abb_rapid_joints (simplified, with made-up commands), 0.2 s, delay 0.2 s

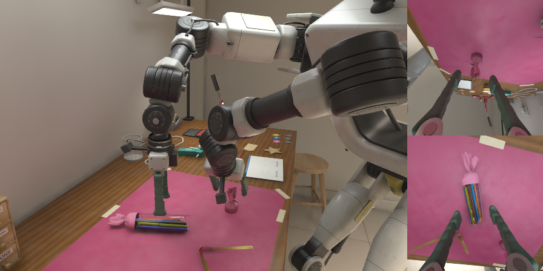R joints 126 18 -117 79 -66 10 -1, 634 -195 837, 0 0 -100, -46 -89 0, 72. L joints 121 -7 -120 77 -30 35 52, 425 -170 846, -46 -45 -77, 70 -71 0, 72. Torso joints 411. Camera 870 501 1296, -43 -83 -34, -89 45 2
T_ROB_R: MoveAbsJ [125.7,18.4,-116.6,79.0,-66.5,9.5,-1.5], v10, fine, tool0;
T_ROB_R: g_MoveTo 72.1;
T_ROB_L: MoveAbsJ [120.7,-6.8,-119.7,77.4,-30.5,34.9,51.6], v10, fine, tool0;
T_ROB_L: g_MoveTo 71.7;
Set_torso [410.6];

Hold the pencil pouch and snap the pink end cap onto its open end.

T_ROB_R: MoveAbsJ [122.2,17.2,-117.2,76.2,-64.5,7.8,-1.9], v150, fine, tool0;
T_ROB_L: MoveAbsJ [116.4,-9.0,-121.3,74.2,-29.8,33.1,49.9], v150, fine, tool0;
